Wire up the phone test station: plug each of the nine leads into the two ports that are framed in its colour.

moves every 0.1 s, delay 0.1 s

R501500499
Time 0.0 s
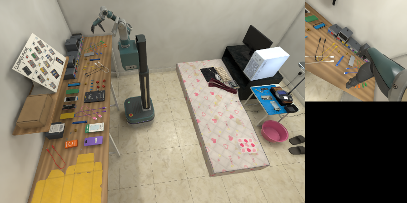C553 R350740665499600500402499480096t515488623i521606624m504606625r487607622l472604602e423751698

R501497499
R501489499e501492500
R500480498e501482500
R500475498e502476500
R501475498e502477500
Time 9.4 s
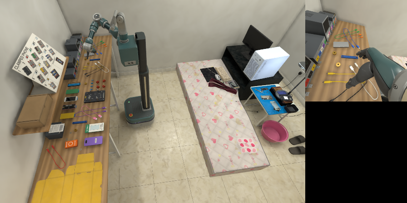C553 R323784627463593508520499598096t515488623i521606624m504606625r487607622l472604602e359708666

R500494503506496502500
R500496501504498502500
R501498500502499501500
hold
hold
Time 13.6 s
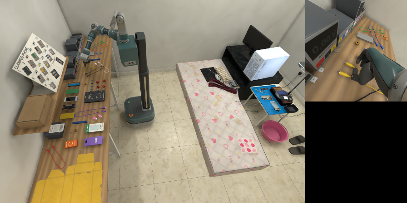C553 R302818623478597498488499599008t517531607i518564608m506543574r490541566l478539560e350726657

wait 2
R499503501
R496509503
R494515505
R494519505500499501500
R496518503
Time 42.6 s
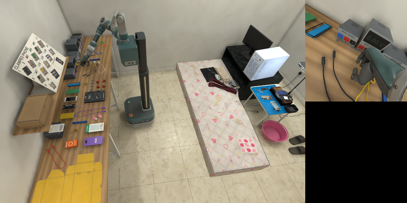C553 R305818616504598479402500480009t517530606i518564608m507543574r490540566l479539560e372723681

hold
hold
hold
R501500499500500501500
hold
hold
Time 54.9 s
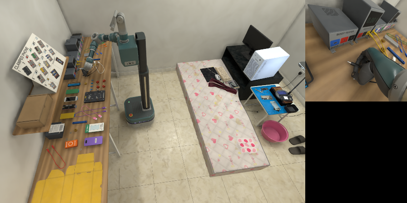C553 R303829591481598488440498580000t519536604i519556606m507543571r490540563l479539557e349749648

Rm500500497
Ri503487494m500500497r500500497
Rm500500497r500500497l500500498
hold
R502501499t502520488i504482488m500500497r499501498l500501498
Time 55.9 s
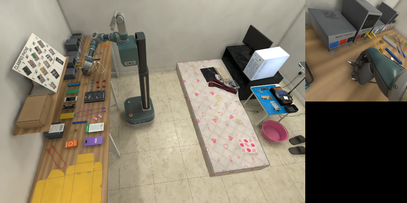C553 R304823592481598488441499581000t519537606i519556607m507544563r490541557l478541551e349746650

R520467524501508500500t501513493i503486492m500501498r500501498
R526467534501512500500t501513492i503486491r500502499l500501499
R526473539500515500500t502516490i504484489l500501500
R519482540500516500500t502519487i504481486m500500501
R503495536500517500500t503522485i505479484
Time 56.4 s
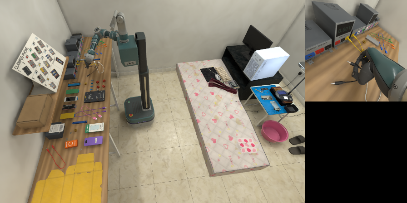C553 R315809608479597492459498591000t518537606i519555608m507545561r490543555l478542550e356740664

R484509529501517500500
R469520522501516500500t502519488i504481487
R462525516500513500500t501515491i503485490m500501499
R464523512500510500500t501514492i503486491
R474518508500507501500t501516490i503484489m499500500
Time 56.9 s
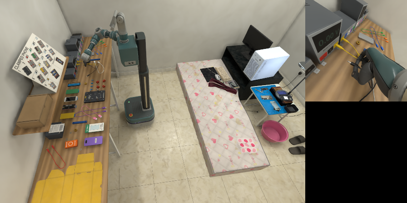C553 R301818620478598498484498599000t519537606i519555608m507546561r490543555l478542550e355743661

R485510505500504501500t502519487i504481486m500499501
R494504502
Rt501515491i503485490m500500499
Rt500512493i502488492m500501499
hold
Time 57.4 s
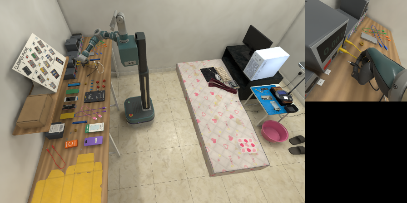C553 R296821622478597499487498599000t519536606i520555608m506546561r490543555l478542550e354745659

Rm500500501
hold
hold
hold
R493500498505500501500
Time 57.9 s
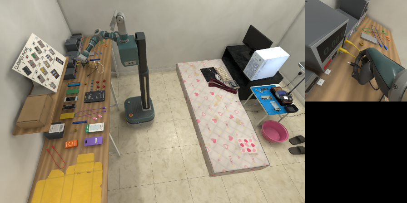C553 R296821622477597499487498599000t518536606i521555608m506545562r490543555l478542550e354745659

R484500497509501501500
R478500495511501502500
R477500495511501502500
R482500496507501501500
R488499497503502501500t502513493r500500501
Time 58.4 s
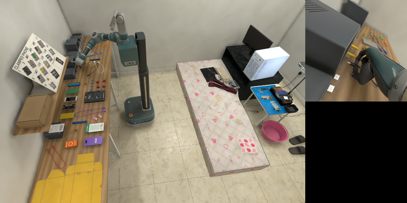C553 R285821621476596515489482598000t518536606i521555608m506545562r490543555l478542550e348747647

R493498499500503501500
R495498499500503501500
R496498498t503516490i501485489
R497499498500501500500t505519488i502482487
Rt505521486i503480485
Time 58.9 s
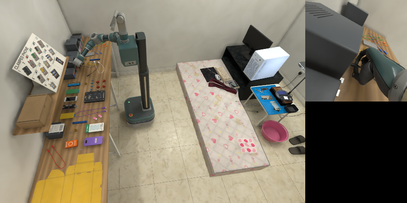C553 R284821621476596516493482598000t516536606i519555608m506545562r490543556l478542550e347747644

Rt506523484i505478483
Rt507525481i506477480
Rt507526480i506476479
hold
R498498499
hold
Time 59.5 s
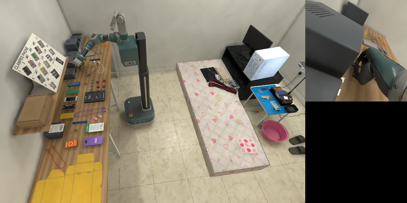C553 R284821620476596516493482598000t516537606i519556608m506545562r490543556l478542550e347747644

hold
R495498499
R493498499500502501500
R491497498500503501500
R490497497499505501500
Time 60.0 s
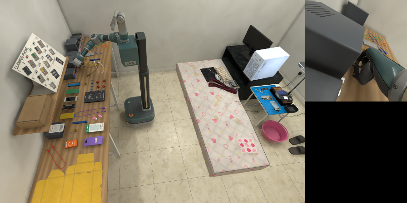C553 R284821621477596517494481598000t515538605i519556608m506545562r490543556l478542550e347748643

R488497496499505501500t507525481
R488498496500505501500
R489498496
hold
R496500496499500499500
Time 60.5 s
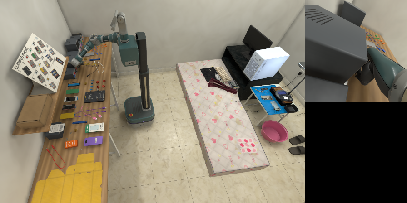C553 R280821620477595518501481598000t506541602i520552606m506545562r490543556l478542550e345748638

R500498498t515521485i504480483
R502497500500500500500t515521488i504481485r499500499
R503498500t516518493i503485490m500501498r499501498l500501499
R504500500500499500500t516514496i502493496
R506500500500497500500t513506500i500501503m500500499
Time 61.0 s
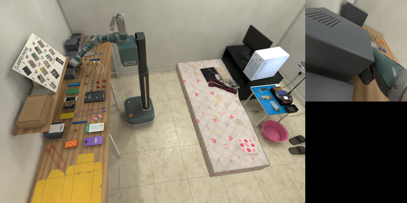C553 R280821619477596518501482598000t507551599i523535596m506546561r490544555l478543550e345748639

R509500501500495500500t511503501i498504506m500499501r500500501l501499501
R511499501500493500500t510492506i496517512m500498504r500499503l501498503
R511499501500493500500m500498507r500497506l501497505
R510499501500494500500m500499509r500497507l501498506
R508499501500496500500m500500508r500498506l501498506
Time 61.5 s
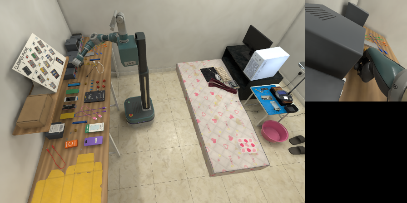C553 R284821620476596516491482598000t504547604i522539599m507544566r490542559l478540553e347747645

Rr500499505
Rm500500503l500500503
Rr500500502
Rm500500502l500500501
hold
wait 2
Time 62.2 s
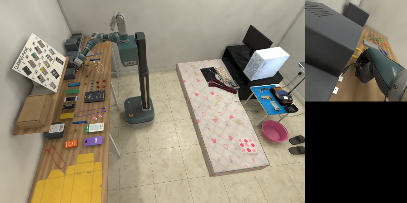C553 R285821620476596515489482598000t510543607i520546604m507544574r490540565l478539559e348747646

hold
Rt507500500i499506504
hold
Rt507499500
hold
hold
Ri500507504
hold
Rt506499500
hold
Rt506498500
Ri500507504
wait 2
Rt505497500i500507504
Ri500507504
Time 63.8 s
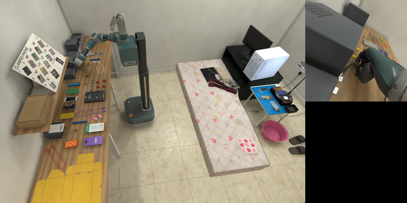C553 R285821620476596515489482598000t511543606i521547604m507544574r490540565l478539559e348747646

hold
Rt504502499i501500500m500500498r500500499l501500499
Rt503512493i502490494m500500497r500500498l501500498
Rt504521484i504481485m500500497r500500497l501500497
Rt506525479i507478480m500500497r500500497
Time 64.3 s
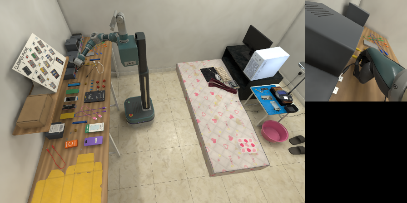C553 R285821620476596515489482598000t515542605i519552607m507544571r490540564l479539557e348747646

Rt505521483i506481484m500500497r500500497l501501497
Rt504517487i505485488m500500497r500500497
Rt503512491i504489492m500500497r500500497l500500498
Rt502508494i502492494m500500497r500501497l500500498
R504498499499500500500t502506495i503495496
R510494498495500501500t501499498i502501499m500500502r500500502l500500501
R520488498492499503500t500493500i500507501m499500506r500498503l501498503
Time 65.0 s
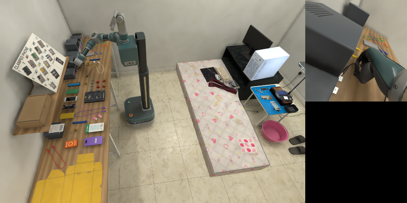C553 R286821620476596514489483598000t516543604i522551606m507544566r490541558l479540553e348746648

R533482497491498507500t500484503i497516503m499499507r500500506l500499505
R539481496493498511500t500487502m500500505
R535484496497498512500t501492501i499507501m500500503r500501503l500501503
R524490496500499509500t501499500i499501500r500500502
R512495497t501501500i499498500
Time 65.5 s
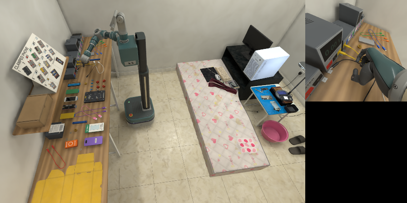C553 R301812618459591502487492599012t516528606i520566608m506543574r490540565l479539559e355744661

R504499499500500501500i499498500
Rt500501500
Rt500501500i499499500
hold
Rt501501500
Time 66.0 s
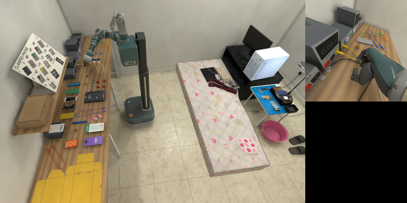C553 R302812618459591502487492599009t517530606i518564608m506543574r490540566l479539559e355744661

hold
hold
Rt500501500
R501499499
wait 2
R506499502500503500500t500498500i499501500
R512500505501508500500e499497500
R521500511501515500500e497493498
R527499515501520501500e496488498
R535500520500526501500e498487501
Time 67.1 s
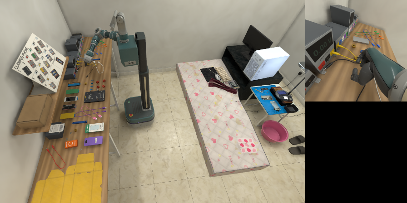C553 R308812621459591509501491600010t517529606i517565608m506543574r490540566l479539559e354741661

R540500523500530500500e499486502
R542503524500532500500e499485502
R541506523500532500500e500486503
R537510520500529500500e501488504
R531512517500524500500e503493506
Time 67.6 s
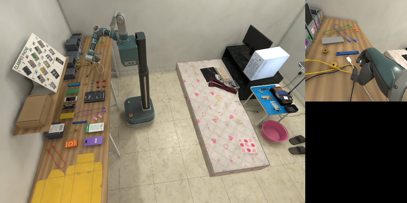C553 R329814634468590529554492584010t517529606i517565608m506543574r490540566l479539559e354734662

R522511513500516500500
R515508508500510499500
R508504503
hold
hold
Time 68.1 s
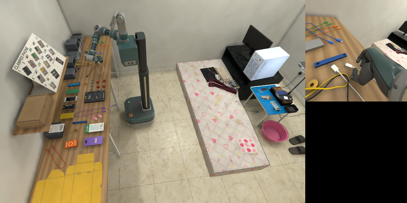C553 R336818639474590534567491574010t517529606i517565608m506543574r490540566l479539559e356735664

hold
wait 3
R501493500
R501485500
R501477500
R502474500
